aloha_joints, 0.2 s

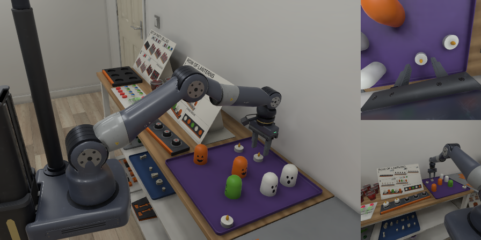R joints -7 69 33 0 78 -8, 709 76 59, 1 0 -100, -26 97 0, 54. Torso joints 518. Base. Camera 108 -792 738, 26 84 -48, 96 -28 2
[-0.116, 1.202, 0.579, -0.002, 1.354, -0.146, 0.49, 0.518, 0.000, 0.000, 0.000]

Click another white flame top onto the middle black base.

[-0.118, 1.202, 0.580, -0.002, 1.353, -0.144, 0.49, 0.518, 0.000, 0.000, 0.000]
